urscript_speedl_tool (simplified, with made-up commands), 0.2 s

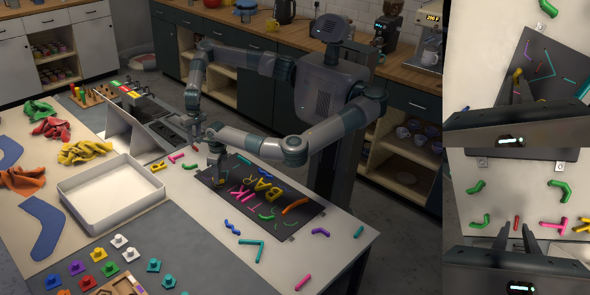R -151 1124 1667, 0 100 0, -81 0 -59, 33. L -33 1125 1364, 0 100 0, 30 0 95, 16. Base. Camera 1171, -1 57 82, 100 1 0

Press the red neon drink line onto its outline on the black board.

right: speedl(in_tool([-0.004, -0.002, 0.071, 0.00, 0.01, 0.04]), a=5)
right: rq_move(189)
left: speedl(in_tool([-0.003, 0.001, 0.050, 0.00, -0.01, -0.04]), a=5)
left: rq_move(255)
set_base([0.000, 0.000, 0.00])
